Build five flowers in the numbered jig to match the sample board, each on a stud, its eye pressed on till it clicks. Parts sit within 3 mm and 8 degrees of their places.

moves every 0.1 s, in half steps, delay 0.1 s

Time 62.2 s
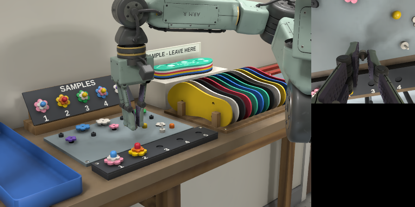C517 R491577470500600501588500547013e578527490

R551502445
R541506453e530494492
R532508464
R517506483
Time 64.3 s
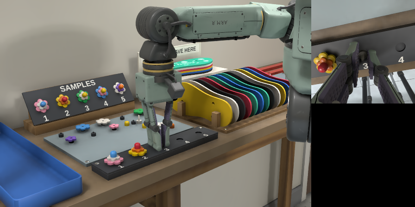C517 R503584455500600500588501547015e588528488

R500500500
R500486500
R498472504500500500524
R496460524
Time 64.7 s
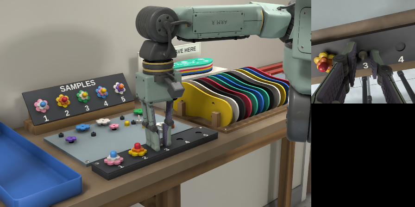C517 R503583455500600500588500547021e588528488

R489458547500498500500
R485466573
R480476591500496500500
R479486604
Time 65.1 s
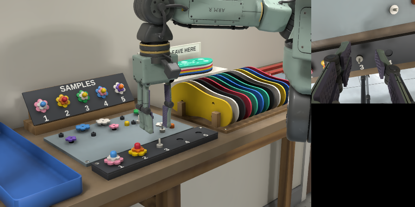C517 R501575464500600500588501548042e588526488

R479490606502496500500
R479496604502496500500
R479500604
R477504606502498500500
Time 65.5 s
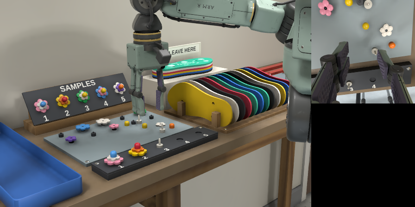C517 R497572485500600499587501550045e586528489

R477508604502496500500
R478514598
R480518591
R485520571502498500500
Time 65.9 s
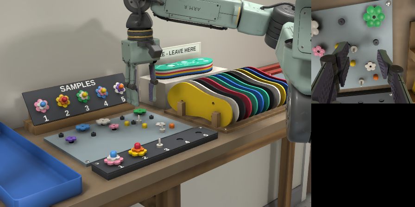C517 R493574507500600499586500552045e579531490

R489518549
R494512526504498502500
hold
hold
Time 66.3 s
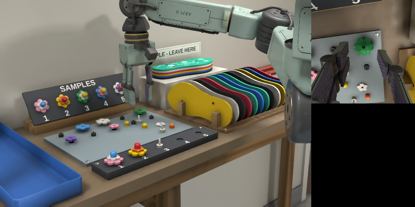C517 R490577518500600499585500553045e575533491

hold
R500520500500500500500
R500536498
R500538498
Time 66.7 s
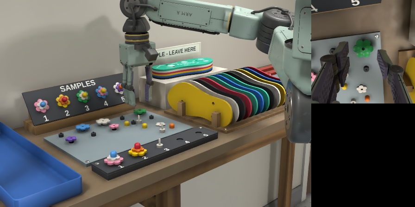C517 R490578518500600500585500553045e575533491

R500522500
R500510500
R500504500
hold
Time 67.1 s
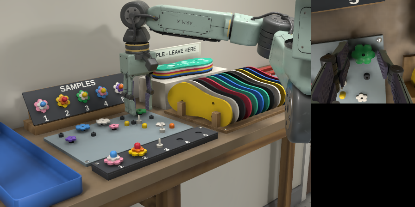C517 R490584518500600500585500553045e576536492

R500500500500500500482
hold
hold
hold
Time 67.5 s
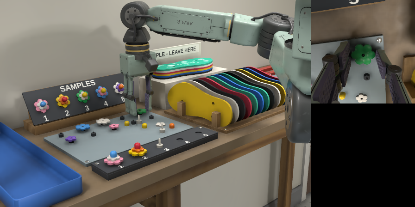C517 R490584518500600500585500553037e576536492

hold
hold
R500496500500500500494
R500484500
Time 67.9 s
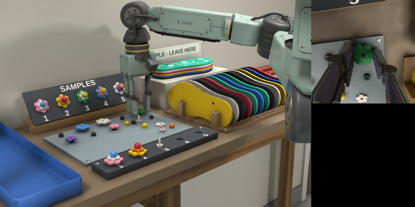C517 R490584518500600500585500553031e576536492

R502472496
R506466472500506500500
R512466441500512500500
R518472413500518500500
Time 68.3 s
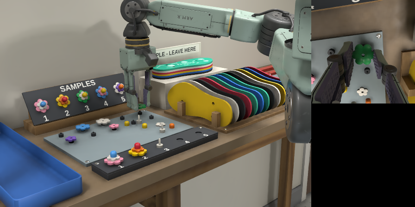C517 R491579516500600500586500552031e576534491

R523482396498520498500
R525490388498520498500
R525494386498520500500
R523496386498522500500
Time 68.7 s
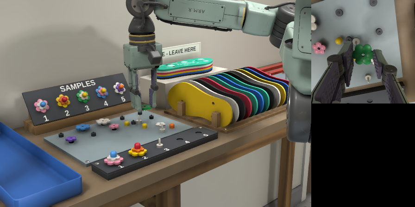C517 R495575496500600501592500540031e584530489

R523498388496522500500e517476489
R523502392496520498500
R523504396498518498500
R517506419498516500500
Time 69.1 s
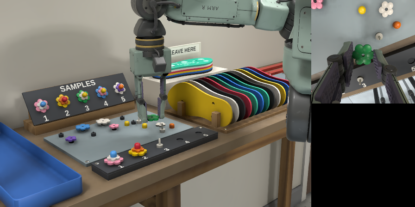C517 R500574473500600501597500526031e588525487

R512506441498512500500
R506504468
hold
R500500498
